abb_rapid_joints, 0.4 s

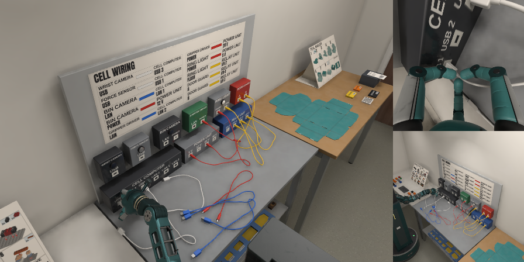R joints 115 47 64 37 -39 152, -144 -682 39, 5 -63 -77, 13 77 -62, 10, tips 0 -14 136, 11 6 136, -12 7 136. Torso joints 485. Base. Camera 178 8 976, -58 -54 -61, -69 73 1
MoveAbsJ [115.3,47.2,63.6,37.2,-39.0,152.2], vmax, fine, tool0;
g_MoveTo 9.9;
Set_thumb [0.0,-13.6,135.8];
Set_index [10.9,6.3,135.7];
Set_middle [-11.6,6.7,135.8];
Set_torso [485.4];
Set_base [0.0,0.0,0.0];

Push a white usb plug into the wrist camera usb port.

MoveAbsJ [117.1,42.7,79.2,32.8,-49.0,159.4], vmax, fine, tool0;
g_MoveTo 23.6;
Set_thumb [0.0,-19.7,136.8];
Set_index [17.9,10.1,136.4];
Set_middle [-18.2,10.3,136.1];
Set_base [-0.1,0.0,0.0];
